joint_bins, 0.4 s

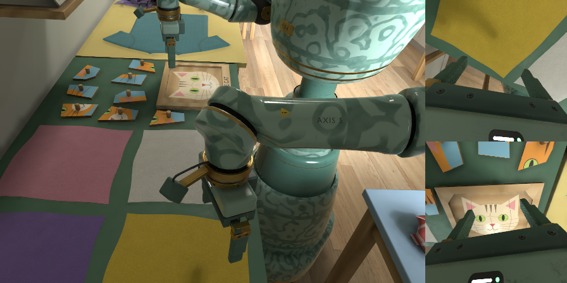R joints 5 -2 10 107 124 139 125, 358 -286 854, 0 0 -100, -16 -99 0, 92. L joints 33 46 -44 87 85 -101 57, 438 351 864, -1 1 -100, 0 -100 -1, 110. Torso joints 430. Base. Camera 581 631 1307, -30 -70 -65, -94 35 5

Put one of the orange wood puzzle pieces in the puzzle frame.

158 130 144 72 152 83 118 181 128 128 128 128 128 128 128 255 128 128 128 128
